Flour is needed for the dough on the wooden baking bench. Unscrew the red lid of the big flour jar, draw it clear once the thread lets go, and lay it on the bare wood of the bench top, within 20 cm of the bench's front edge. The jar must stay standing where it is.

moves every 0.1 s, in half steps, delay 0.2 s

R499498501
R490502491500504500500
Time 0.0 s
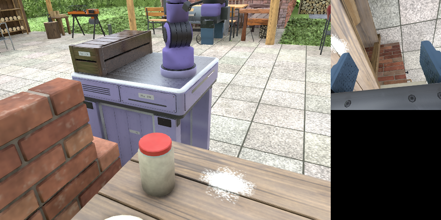C527 R537541454499600500547500588094e518435539

R477510474500512500500
R462520452500520500500
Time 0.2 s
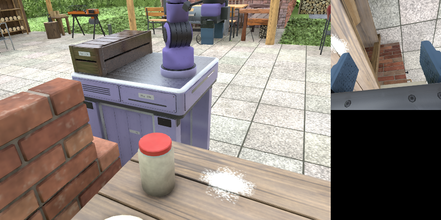C527 R537541453499600501549500587094e518435538

R451528432499526499500
R442532421499530499500
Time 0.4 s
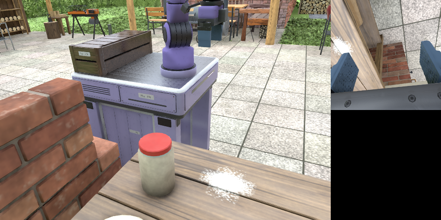C527 R534543450499600501553500585094e519435536

R439532421500530500468
R438532420500530500500
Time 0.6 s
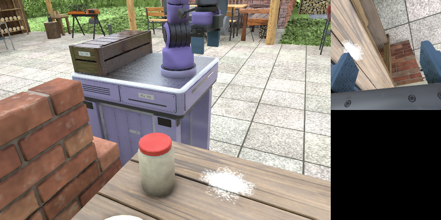C527 R529546441500600501561500579094e520437528

R441534419499530501500
R441532419499532501500
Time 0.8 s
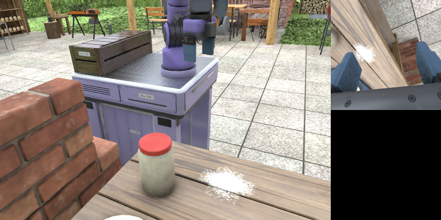C527 R521551430500600501572499569063e520441514

R442532421499532499500
R439532421499530499500
